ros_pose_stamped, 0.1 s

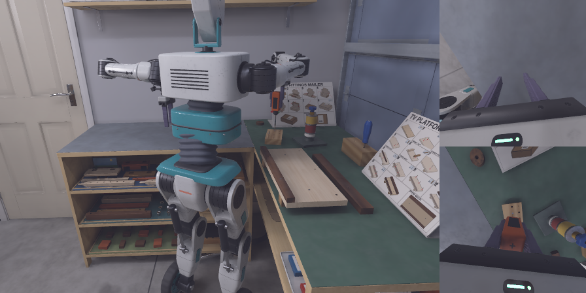R 601 -120 190, -2 0 -100, -2 -100 0, 42. L 297 420 97, 0 0 -100, 96 27 0, 60. Base. Camera -895 -595 542, 81 46 -36, 49 -87 -2
right_pose: {position: {x: 0.6009, y: -0.1204, z: 0.1904}, orientation: {x: -1.000, y: 0.008, z: 0.008, w: 0.000}}
right_gripper: {position: 0.0418}
left_pose: {position: {x: 0.2966, y: 0.4197, z: 0.0970}, orientation: {x: -0.603, y: -0.798, z: 0.001, w: 0.001}}
left_gripper: {position: 0.0600}
base: {forward: 0.0000, left: 0.0000, turn_left: 0.000}

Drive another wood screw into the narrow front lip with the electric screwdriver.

right_pose: {position: {x: 0.6011, y: -0.1203, z: 0.1840}, orientation: {x: -1.000, y: 0.008, z: 0.007, w: 0.000}}
right_gripper: {position: 0.0317}
left_pose: {position: {x: 0.2961, y: 0.4196, z: 0.0974}, orientation: {x: -0.603, y: -0.798, z: 0.000, w: 0.001}}
base: {forward: -0.0001, left: 0.0000, turn_left: 0.000}
